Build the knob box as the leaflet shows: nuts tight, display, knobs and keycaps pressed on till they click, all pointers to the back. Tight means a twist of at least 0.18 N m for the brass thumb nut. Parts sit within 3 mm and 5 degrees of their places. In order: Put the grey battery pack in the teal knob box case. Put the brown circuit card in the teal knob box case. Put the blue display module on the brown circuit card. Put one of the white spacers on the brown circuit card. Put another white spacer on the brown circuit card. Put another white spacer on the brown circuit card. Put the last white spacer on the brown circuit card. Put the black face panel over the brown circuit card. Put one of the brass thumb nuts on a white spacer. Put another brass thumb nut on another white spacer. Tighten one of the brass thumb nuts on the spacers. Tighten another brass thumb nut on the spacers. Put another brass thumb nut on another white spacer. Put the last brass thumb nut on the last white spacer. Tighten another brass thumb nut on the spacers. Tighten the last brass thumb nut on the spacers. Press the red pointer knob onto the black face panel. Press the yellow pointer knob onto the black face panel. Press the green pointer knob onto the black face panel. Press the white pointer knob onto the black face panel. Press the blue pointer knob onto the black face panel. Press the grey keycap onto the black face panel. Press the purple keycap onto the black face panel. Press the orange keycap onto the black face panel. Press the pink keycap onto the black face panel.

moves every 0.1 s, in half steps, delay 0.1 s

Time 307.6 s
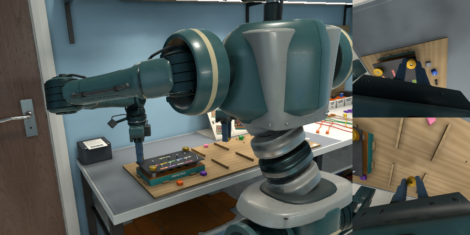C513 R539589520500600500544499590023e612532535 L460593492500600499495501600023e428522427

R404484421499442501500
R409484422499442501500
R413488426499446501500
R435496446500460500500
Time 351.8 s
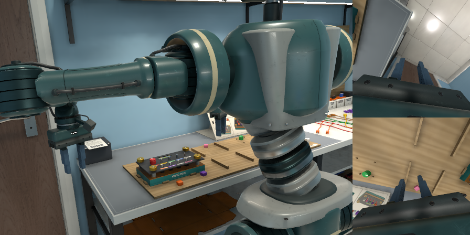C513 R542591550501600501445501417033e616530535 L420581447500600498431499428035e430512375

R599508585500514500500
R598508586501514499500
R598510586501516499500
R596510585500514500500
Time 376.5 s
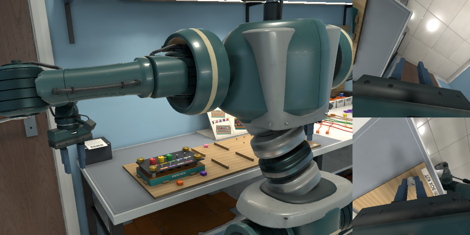C513 R634603554501600500521500402020e670511499 L420581447500600498431499428035e430512375

R432480473499530499500
R405484465497540500500
R390486460499546501500
R390486457500548500500
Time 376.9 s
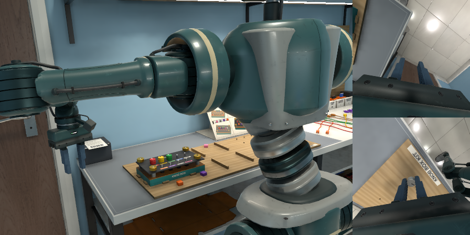C513 R619599548501600500499500400020e669512500 L420581447500600498431499428035e430512375

R390486457500548500500
R388486457500550500500
R389486459500550500500
R390486457500548500500e439534561
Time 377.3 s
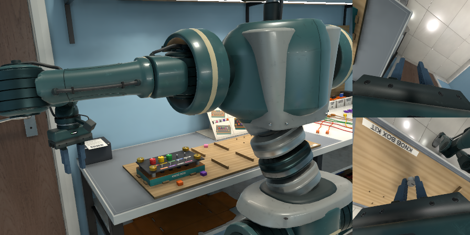C513 R595596539501600500464501407020e662518509 L420581447500600498431499428035e430512375

R392488458499548501500
R392486458499550501500
R390486457500550500500
R389486459500548500500
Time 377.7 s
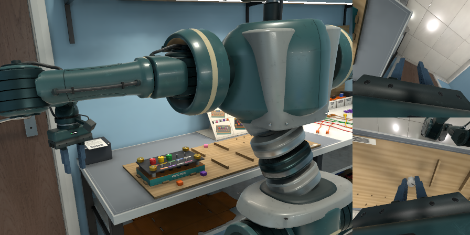C513 R572593530501600500434501425020e648526522 L420581447500600498431499428035e430512375

R389488459500548500500
R389488459500550500500
R389486459500550500500
R386486459499550501500
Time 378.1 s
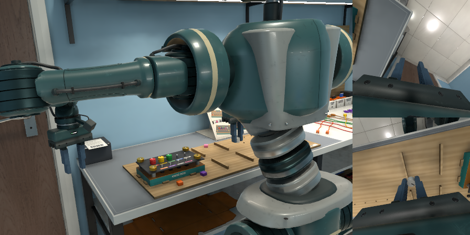C513 R549590521501600500412501452020e626534531 L420581447500600498431499428035e430512375

R389486459500550500500e376518512
R390486460500548500500
R389486459501548501500
R388486457501548501500
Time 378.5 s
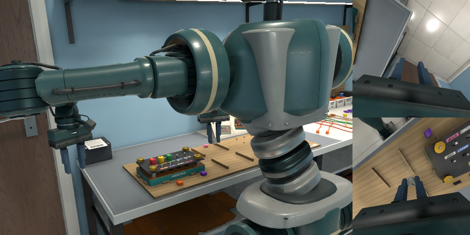C513 R525587512501600500401501486020e599539534 L420581447500600498431499428035e430512375

R392488458500548500500
R398490461499546501500
R425500472500532503500
R455506484500518503500
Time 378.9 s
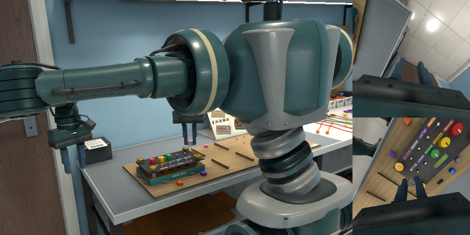C513 R503585503501600500402501519020e575540528 L420581447500600498431499428035e430512375

R481506494501508501500
R493504499500504500500
hold
hold
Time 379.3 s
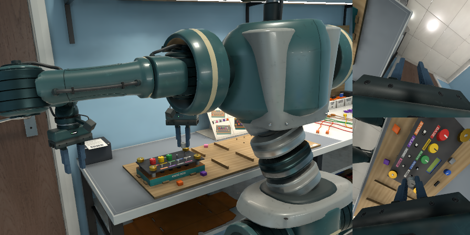C513 R499586502501600500403501525020e570541525 L420581447500600498431499428035e430512375

hold
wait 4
R503516503
R505532507
R503530506
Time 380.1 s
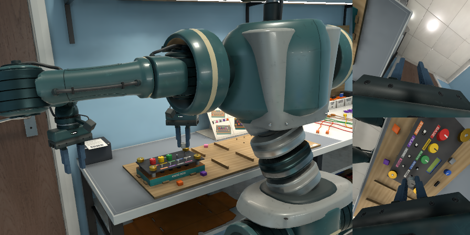C513 R499587502501600500403501525020e570541525 L420581447500600498431499428035e430512375

R500518503
R500512500
R500512500
R500512500
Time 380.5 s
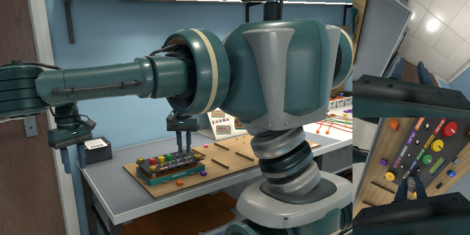C513 R500592503501600500403501525020e571543525 L420581447500600498431499428035e430512375

R500512500
R500512500
R500512500
R500510500
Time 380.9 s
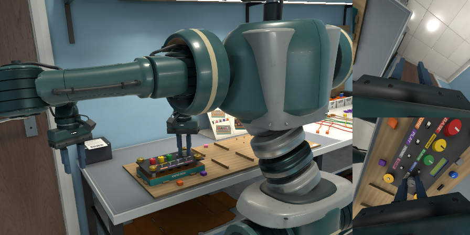C513 R500594503501600500403501525020e571544525 L420581447500600498431499428035e430512375

R500510500
R500506500
R500502500
R500500500
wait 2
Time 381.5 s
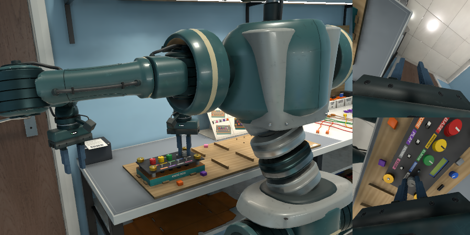C513 R500595503501600500403501525020e571544525 L420581447500600498431499428035e430512375

R500500500500500500514 L514502521500506500500
R500498500500500500507 L532506545500510500500
R500482500 L552510574500516500500
R503466503 L565512595500520500500
